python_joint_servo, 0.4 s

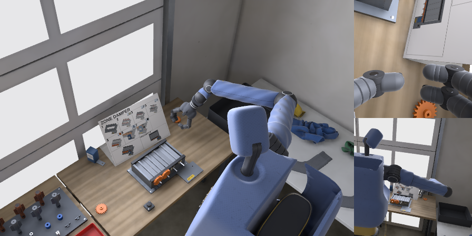R joints 32 70 -43 95 -55 -3 99, 749 -531 104, 37 34 -86, 92 -3 38, 21, tips 0 -23 159, 15 22 160, -15 21 160. Torso joints 901. Base. Camera -164 689 1736, 42 -55 -72, -76 -64 5
arm.servo_j([0.552, 1.222, -0.752, 1.667, -0.958, -0.056, 1.728])
arm.gripper.move(0.021)
arm.move_thumb(0.000, -0.023, 0.159)
arm.move_index(0.015, 0.022, 0.160)
arm.move_middle(-0.015, 0.021, 0.160)
torso.move(0.901)
base.move(0.000, 0.000, 0.000)

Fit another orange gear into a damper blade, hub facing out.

arm.servo_j([0.843, 1.044, -0.896, 1.359, -1.325, -0.212, 1.544])
arm.move_thumb(0.000, -0.022, 0.158)
arm.move_index(0.015, 0.022, 0.161)
arm.move_middle(-0.015, 0.020, 0.160)
